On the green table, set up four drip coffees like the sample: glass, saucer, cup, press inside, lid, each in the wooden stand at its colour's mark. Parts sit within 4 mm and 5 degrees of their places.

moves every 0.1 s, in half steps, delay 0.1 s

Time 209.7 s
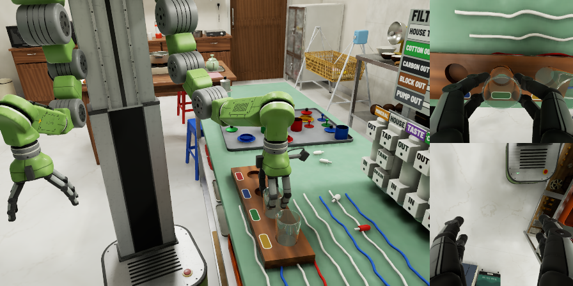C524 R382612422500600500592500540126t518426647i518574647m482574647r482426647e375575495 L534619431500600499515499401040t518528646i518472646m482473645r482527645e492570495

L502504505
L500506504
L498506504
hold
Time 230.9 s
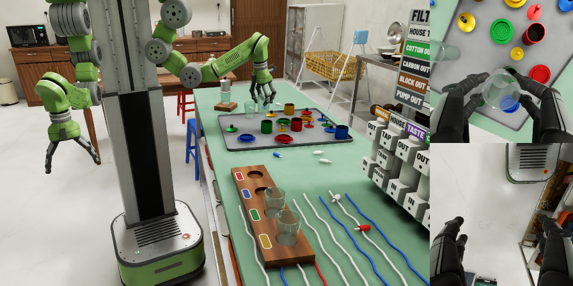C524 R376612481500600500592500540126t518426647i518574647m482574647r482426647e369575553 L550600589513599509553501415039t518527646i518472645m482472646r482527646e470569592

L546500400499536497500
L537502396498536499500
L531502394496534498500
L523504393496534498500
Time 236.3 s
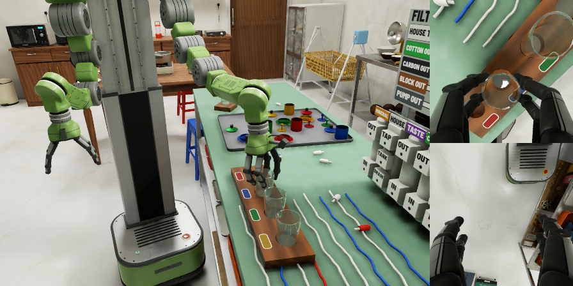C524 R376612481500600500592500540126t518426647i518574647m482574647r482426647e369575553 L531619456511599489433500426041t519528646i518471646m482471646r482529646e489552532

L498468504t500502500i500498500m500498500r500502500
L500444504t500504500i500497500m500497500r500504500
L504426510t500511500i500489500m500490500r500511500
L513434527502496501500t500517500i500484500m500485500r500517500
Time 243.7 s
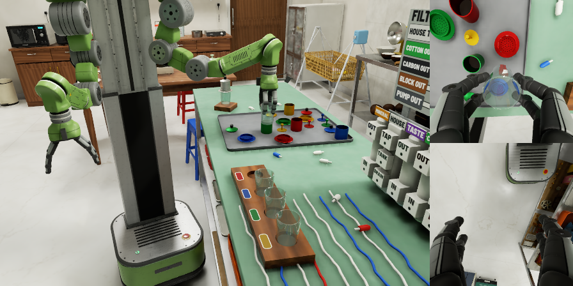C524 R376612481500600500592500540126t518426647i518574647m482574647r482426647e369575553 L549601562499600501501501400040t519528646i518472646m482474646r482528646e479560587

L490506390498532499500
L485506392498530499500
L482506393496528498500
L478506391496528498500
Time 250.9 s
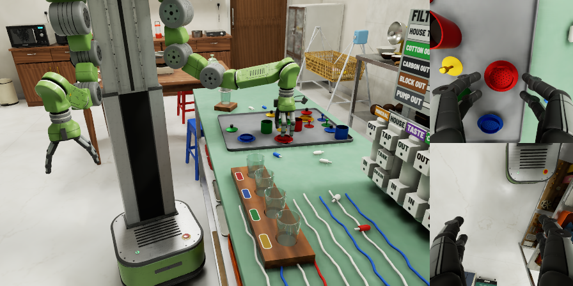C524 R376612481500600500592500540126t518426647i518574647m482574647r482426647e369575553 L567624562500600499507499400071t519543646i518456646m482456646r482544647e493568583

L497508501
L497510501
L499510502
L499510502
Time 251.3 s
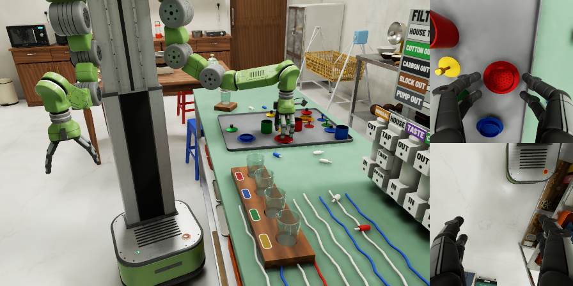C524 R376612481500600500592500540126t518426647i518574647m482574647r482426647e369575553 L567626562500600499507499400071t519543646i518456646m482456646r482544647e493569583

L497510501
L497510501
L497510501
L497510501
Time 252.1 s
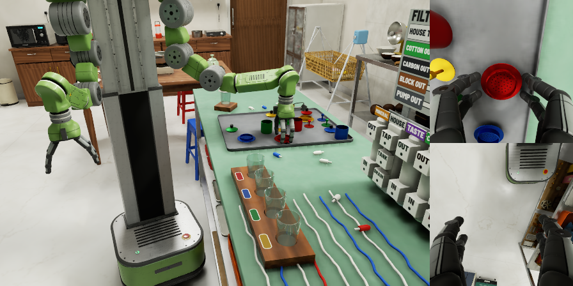C524 R376612481500600500592500540126t518426647i518574647m482574647r482426647e369575553 L567631562500600499507499400071t519543646i518456646m482456646r482544647e493571583

hold
hold
Lt500498501i500503501m500503501r500498500
Lt500492501i500508501m500508501r500492500
Lt500499500i500502500m500502500r500499499
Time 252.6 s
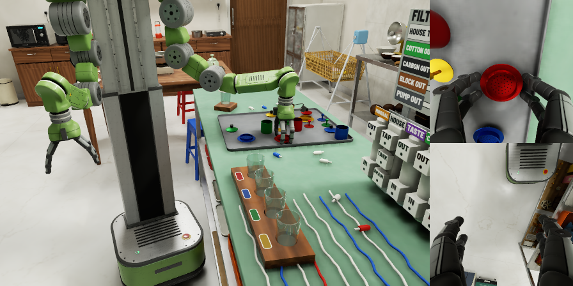C524 R376612481500600500592500540126t518426647i518574647m482574647r482426647e369575553 L567632562500600499507499400069t519543647i518457646m482457647r482543647e493571584

Lt499495499i500509499m500508499r500492499
Li500509499
Lt500493499i500510499m500509499r500491499
Lm500506500
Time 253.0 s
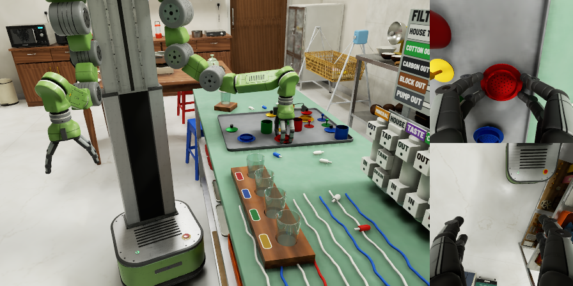C524 R376612481500600500592500540126t518426647i518574647m482574647r482426647e369575553 L567632562500600499507499400061t518539646i518462646m482463646r482538646e493571584

Lt500492499i500510499m500509499r500491499
Lt500493499i500510499m500510499r500489499
Lt500493500i500511499m500511499r500488499
L497494501t500492499i500513498m500512498r500486498
L496480500t500491499i500514498m500513498r500485498
L494456493500502500500t500490498i500516497m500515497r500484497
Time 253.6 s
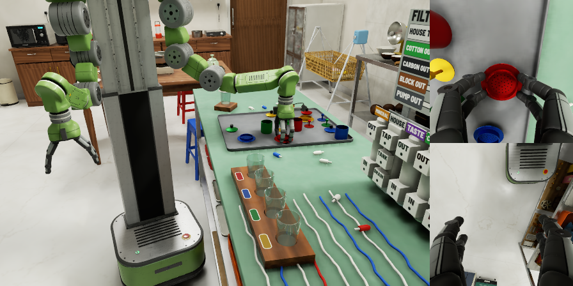C524 R376612481500600500592500540126t518426647i518574647m482574647r482426647e369575553 L566631562500600500507500400054t519535646i518465646m482465646r482537646e493571583

L490440483500506500500t500489498i500517497m500516497r500482497
L478440458500512500500i500519496m500518496r500481496
L466452436500518500500t500487497i500520496m500519496r500479496
L459460418500524500500
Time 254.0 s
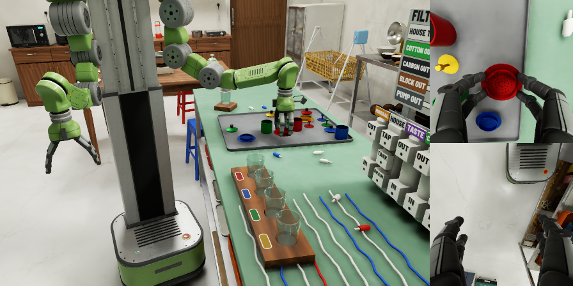C524 R376612481500600500592500540126t518426647i518574647m482574647r482426647e369575553 L565623559500600499504499400054t519534646i518465646m482465646r482536646e492568582

L455466410499526502500
L454468407499526502500
L452468406499528502500
L452468408500528500500
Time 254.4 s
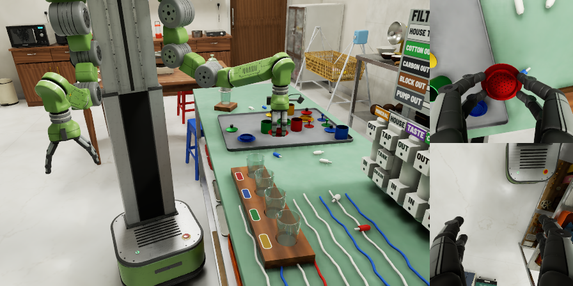C524 R376612481500600500592500540126t518426647i518574647m482574647r482426647e369575553 L556614539500600500484500401053t519534646i518465646m482465646r482536646e489565576

L452466408500526500500
L452468408499526502500
L454468407497526501500
L454468407497524501500
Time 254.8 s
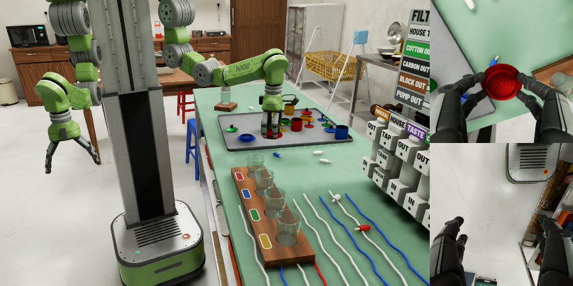C524 R376612481500600500592500540126t518426647i518574647m482574647r482426647e369575553 L546608520500600501465501406053t519534646i518465646m482465646r482536646e488561568

L454468407498524499500
L453468409500524500500
L453466409499522502500
L457468417497518501500
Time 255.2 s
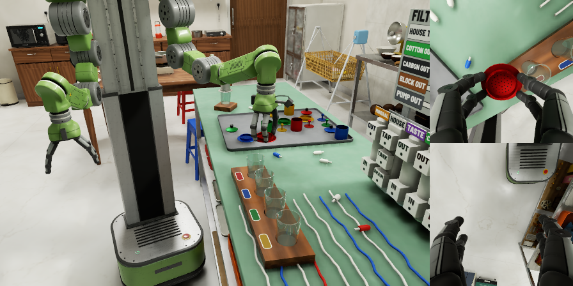C524 R376612481500600500592500540126t518426647i518574647m482574647r482426647e369575553 L536601500500600501449501414053t519534646i518465646m482465646r482536646e488556558

L461474427498516499500
L471482449498512499500
L483486469497508501500
L492492488
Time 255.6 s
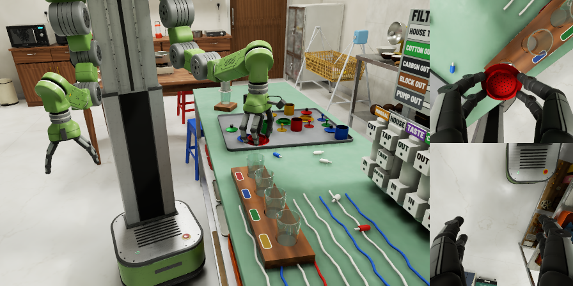C524 R376612481500600500592500540126t518426647i518574647m482574647r482426647e369575553 L528596484500600501439501420053t519534646i518465646m482465646r482536646e488550548

hold
L499498502
hold
Re501500498 L499500502e501504498
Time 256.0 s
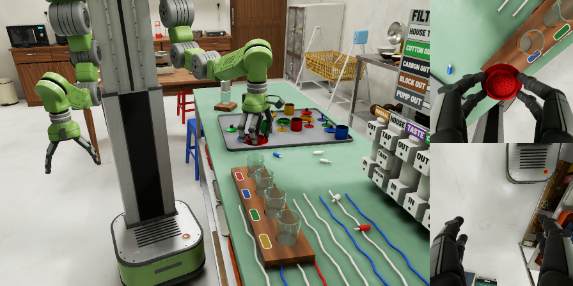C524 R376612481500600500592500540126t518426647i518574647m482574647r482426647e369575553 L527595483499600500438499421053t519534646i518465646m482465646r482536646e488550547

R499508502e501508498 L499508502e501514498
R499524502e500522500 L499524502e501526498
R499540502e500536500 L499540502e500536500
R499546502e500542500 L499544502e500542500
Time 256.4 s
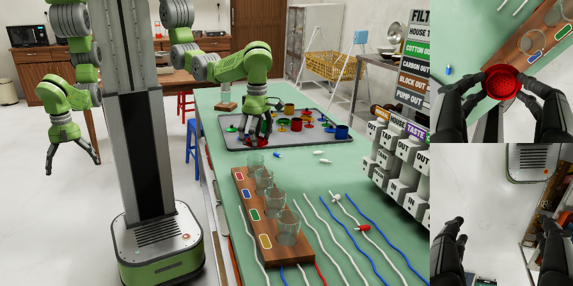C524 R376615481500600500592500540126t518426647i518574647m482574647r482426647e369577553 L527598482499600500438499421053t519534646i518465646m482465646r482536646e488553547

R499542502e501542498 L499540502e501542498
R499528502e500534496 L499526502e501534498
hold
hold
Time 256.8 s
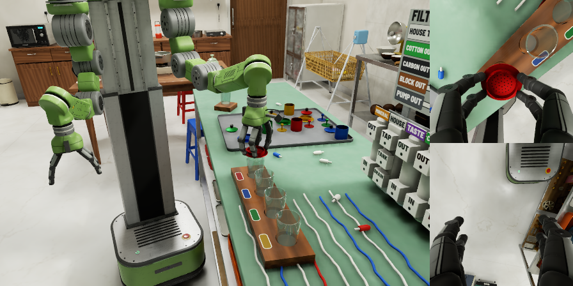C524 R376623481500600500592500540126t518426647i518574647m482574647r482426647e369585554 L527606482499600500438499421053t519534646i518465646m482465646r482536646e488561547

hold
hold
hold
L499502502
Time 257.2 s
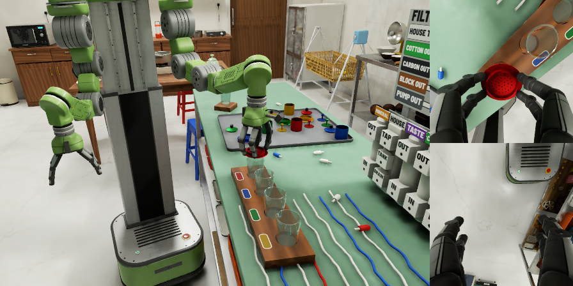C524 R376623481500600500592500540126t518426647i518574647m482574647r482426647e369586553 L527606482499600500438499421053t519534646i518465646m482465646r482536646e488561547

L499504502501500498500
L499504502
L498504504
L498502504500502500500
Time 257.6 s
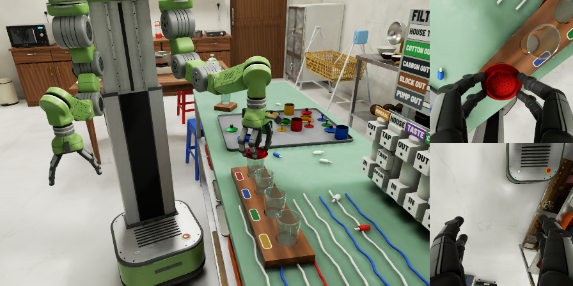C524 R376623481500600500592500540126t518426647i518574647m482574647r482426647e369586553 L527607482500600500438500421053t519534646i518465646m482465646r482536646e488562547

hold
hold
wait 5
L499502502
L499506502
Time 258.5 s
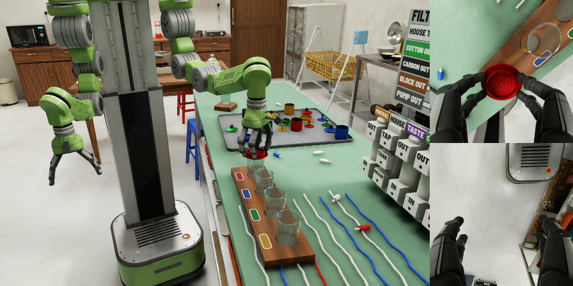C524 R376623481500600500592500540126t518426647i518574647m482574647r482426647e369586553 L527608483500600500438500422053t519534646i518465646m482465646r482536646e488562547

L499508502
L499510502
L499512502
L499508502
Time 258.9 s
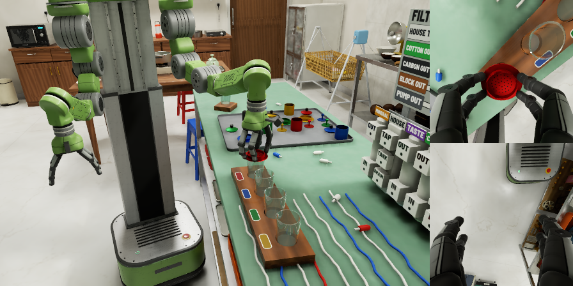C524 R376623481500600500592500540126t518426647i518574647m482574647r482426647e369586553 L527610483500600500437500422053t519534646i518465646m482465646r482536646e488563547

L499502502498500499500
hold
hold
hold
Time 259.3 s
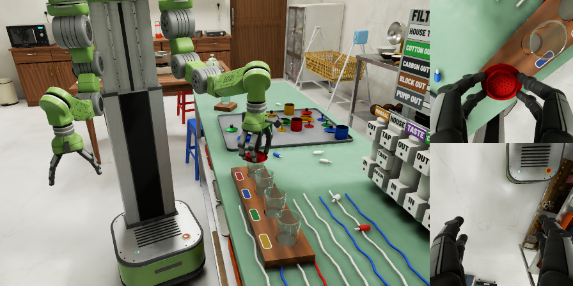C524 R376623481500600500592500540126t518426647i518574647m482574647r482426647e369586553 L527611483500600500438500422053t519534646i518465646m482465646r482536646e488564547

Lt499491498i500516497m500515497r500484497
L499498502t499500500i500504500m500503500r500496500
L499494502t500508500i500494500m500493500r500506500
L499484502t500510500i500491500m500490500r500508500
L500472504500498500500t500510500i500490500m500489500r500509500
L505456513500496500500t500504500i500494500m500495500r500505500
L514448528500492500500i500498500r500501500
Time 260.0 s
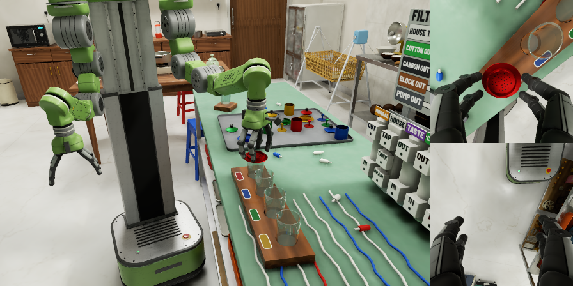C524 R376623481500600500592500540126t518426647i518574647m482574647r482426647e369586553 L527608483500600500438500422070t519543646i518457646m482457647r482543647e488562547

R499498502 L529460555500484500500
L541480578500478500500i500501500
L551496595500472500500
L555504601501470498500
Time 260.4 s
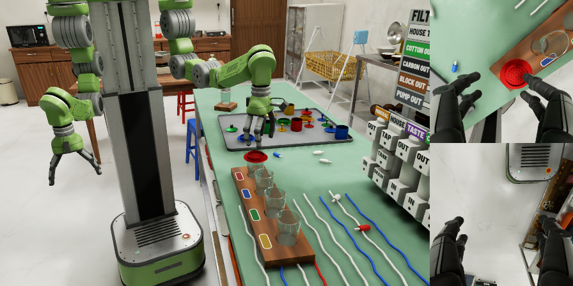C524 R376623481500600500592500540126t518426647i518574647m482574647r482426647e369586553 L533600493500600499446500416073t519545646i518455646m482456646r482544647e489560553

L557510602501468498500
L555512601503468499500
L555514601502466501500
L555514601500466500500
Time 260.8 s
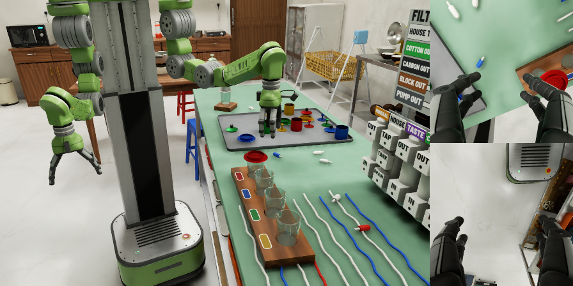C524 R376623481500600500592500540126t518426647i518574647m482574647r482426647e369586553 L545602513502600499466499406072t519545646i518456646m482456646r482544647e490563564

L555512601501466498500
Re501502498 L555512603503466499500e511502537
L555514603503466499500e513502536
L553512600501466498500e517506533
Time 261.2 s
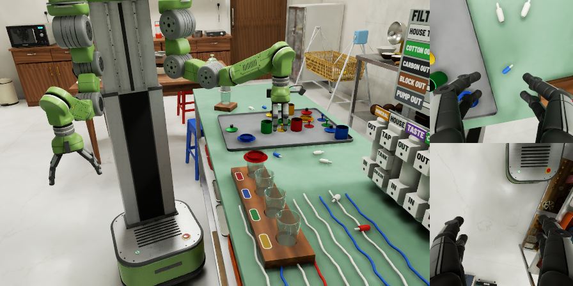C524 R376623481500600500592500540126t518426647i518574647m482574647r482426647e369586553 L557605534502600499490499400072t519545646i518456646m482456646r482544647e493565573

L554514599502466496500e520510530
L556512599502466496500
L555512601501466498500
L553510600501466498500
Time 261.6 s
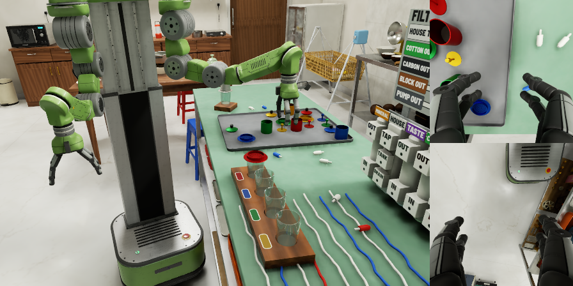C524 R376623481500600500592500540126t518426647i518574647m482574647r482426647e369586553 L569608555503600500515499401072t519545646i518456646m482456646r482544647e497566580

L553512600503468499500
L553512600503470499500
L553512600502470496500
L553510600502470496500
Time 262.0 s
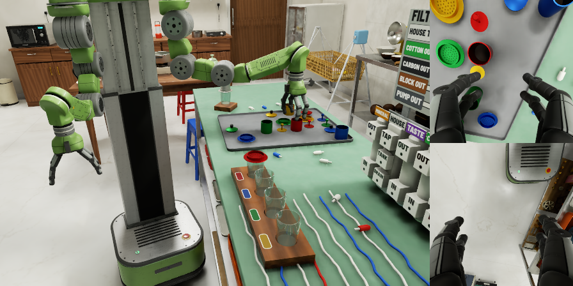C524 R376623481500600500592500540126t518426647i518574647m482574647r482426647e369586553 L579610573502600501536500407072t519545646i518456646m482456646r482544647e505566586

L554512599502472496500
L554512599502474496500
L554516599502474496500
L553520596502476496500
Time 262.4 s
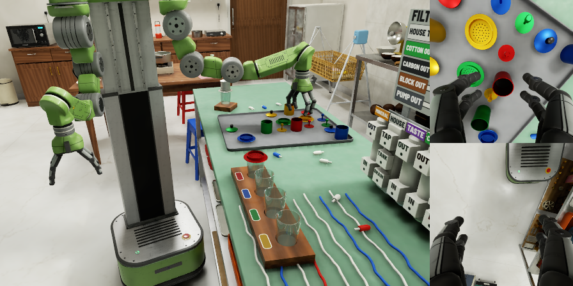C524 R376623481500600500592500540126t518426647i518574647m482574647r482426647e369586553 L593614597503600502556500417072t519545646i518456646m482456646r482544647e515564594

L546528587502478496500
L537534572502482496500
L525530549502488496500
L514522528501494498500
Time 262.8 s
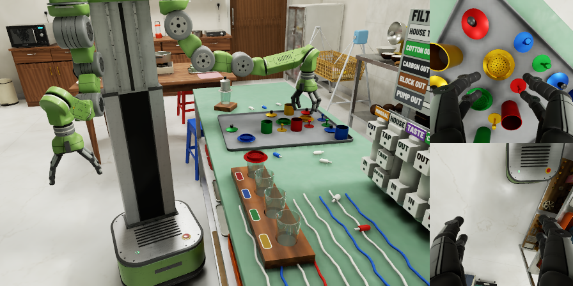C524 R376623481500600500592500540126t518426647i518574647m482574647r482426647e369586553 L603620615503600503569500428072t519545646i518456646m482456646r482544647e524560602

L506510511501498498500
L501502503
hold
hold
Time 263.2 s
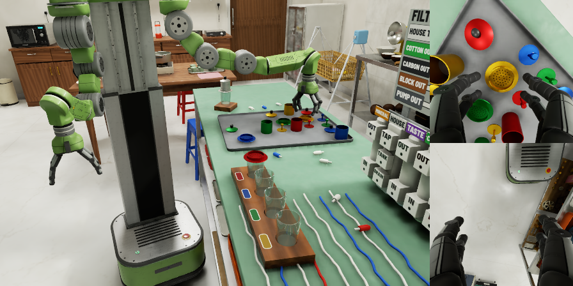C524 R376623481500600500592500540126t518426647i518574647m482574647r482426647e369586553 L605623619503600504571500430072t519545646i518456646m482456646r482544647e527559604

hold
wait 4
L496496500
hold
hold
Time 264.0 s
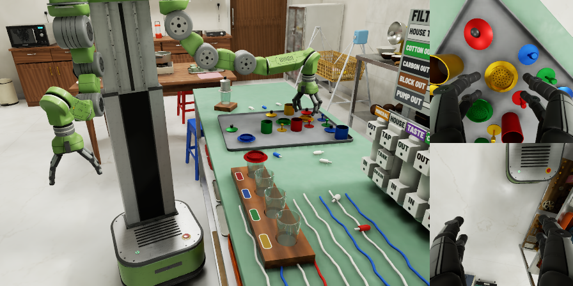C524 R376623481500600500592500540126t518426647i518574647m482574647r482426647e369586553 L605623619504600504571500430072t519545646i518456646m482456646r482544647e526559604

hold
L497508501
L497518501
L496528500
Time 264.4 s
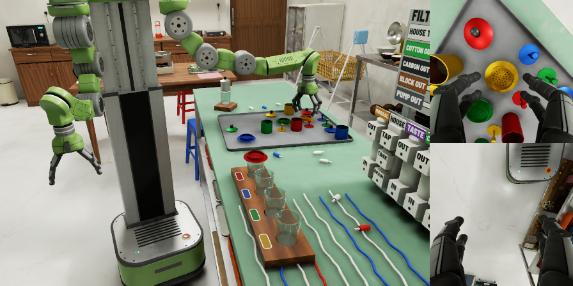C524 R376623481500600500592500540126t518426647i518574647m482574647r482426647e369586553 L605624619503600504571500430072t519545646i518456646m482456646r482544647e526560604

L497534501
L497532501
L497522501
L496512500
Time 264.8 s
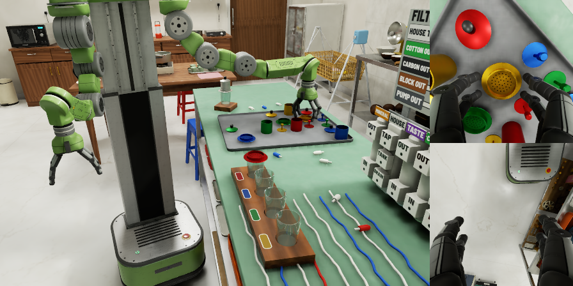C524 R376623481500600500592500540126t518426647i518574647m482574647r482426647e369586553 L605631619503600504571500430072t519545646i518456646m482456646r482544647e527561604

hold
hold
hold
Lt500494500i500506500m500506500r500494500
Lt500488500i500511500m500511500r500489500
